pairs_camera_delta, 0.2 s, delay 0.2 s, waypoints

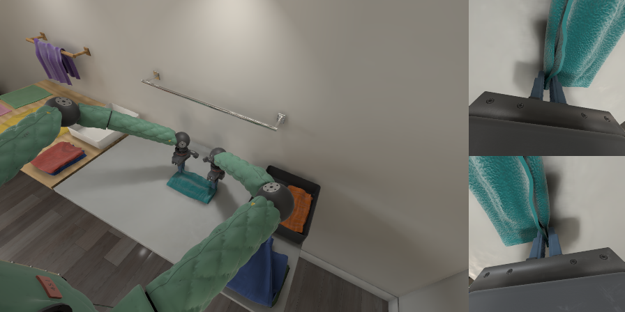R -110 164 1215, -15 78 60, 44 -49 75, 8. L -308 79 1275, -15 78 61, -44 50 -75, 12. Base. Camera 1011, 9 -71 -70

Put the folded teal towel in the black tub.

R: position x=-1 y=-11 z=-22 rotation rx=-0.7 ry=-0.8 rz=+0.2 grip=-3 | L: position x=-1 y=-12 z=-21 rotation rx=-1.0 ry=-0.2 rz=+0.2 grip=-5 | base forward=+0 left=+1 turn_left=+0.0
